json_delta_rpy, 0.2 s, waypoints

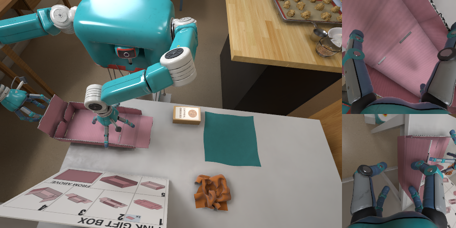R 465 -274 862, -1 53 -85, 68 62 38, 70, tips 0 -42 123, 42 0 124, 0 42 123, -42 0 123. L 457 9 804, 1 2 -100, 100 4 1, 126, tips 0 102 103, 86 0 115, 0 -101 104, -87 0 114. Base. Camera 726 267 1488, -47 -1 -88, -12 99 5

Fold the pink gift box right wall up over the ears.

{"right": {"position": {"x": -0.4, "y": 13.1, "z": 4.0}, "rotation": {"roll": -4.1, "pitch": -0.4, "yaw": 0.0}, "thumb": {"thumb_x": 0.0, "thumb_y": 0.2, "thumb_z": 0.0}, "index": {"index_x": 0.6, "index_y": 0.0, "index_z": 0.0}, "middle": {"middle_x": 0.0, "middle_y": -0.1, "middle_z": 0.2}, "ring": {"ring_x": -0.3, "ring_y": 0.0, "ring_z": 0.0}}, "left": {"position": {"x": -0.7, "y": 0.2, "z": -4.4}, "rotation": {"roll": 0.1, "pitch": -0.1, "yaw": 0.0}, "thumb": {"thumb_x": 0.0, "thumb_y": -1.2, "thumb_z": 1.2}, "index": {"index_x": 0.4, "index_y": 0.0, "index_z": 0.1}, "middle": {"middle_x": 0.0, "middle_y": 4.3, "middle_z": 4.2}, "ring": {"ring_x": -0.9, "ring_y": 0.0, "ring_z": 0.2}}, "base": {"forward": 0.2, "left": 0.0, "turn_left": 0.0}}
